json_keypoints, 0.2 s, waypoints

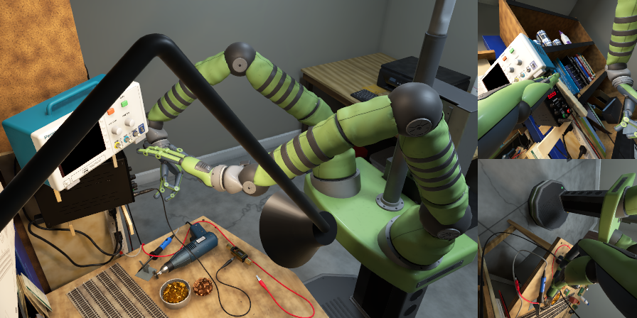R 644 -340 1004, 55 68 -49, -81 30 -50, 5, tips 16 26 147, 15 59 144, 6 32 80. L 649 -155 1174, 46 -49 -74, -51 55 -67, 31, tips 63 -122 85, 27 -162 112, 4 -174 119. Camera 871 675 1848, -37 -73 -57, -89 45 0
{"right": {"points": [577.8, -421.1, 1062.4, 654.4, -343.7, 1010.4, 634.2, -336.2, 997.9], "thumb": [16.4, 25.6, 146.5], "index": [15.3, 59.0, 144.1], "middle": [6.1, 32.0, 80.2]}, "left": {"points": [593.8, -96.2, 1263.6, 635.6, -140.6, 1157.0, 661.7, -168.6, 1191.4], "thumb": [63.0, -121.6, 85.1], "index": [27.2, -162.4, 112.1], "middle": [4.4, -173.7, 118.7]}}

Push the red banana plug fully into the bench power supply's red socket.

{"right": {"points": [581.4, -422.7, 1043.2, 660.0, -348.6, 989.6, 640.2, -338.2, 980.4], "thumb": [15.6, 23.1, 146.1], "index": [15.3, 58.9, 144.0], "middle": [6.3, 33.7, 80.6]}, "left": {"points": [593.7, -96.1, 1263.7, 635.4, -140.3, 1156.9, 661.7, -168.7, 1191.6], "thumb": [62.8, -121.7, 85.1], "index": [27.2, -162.5, 111.9], "middle": [4.5, -173.8, 118.5]}}
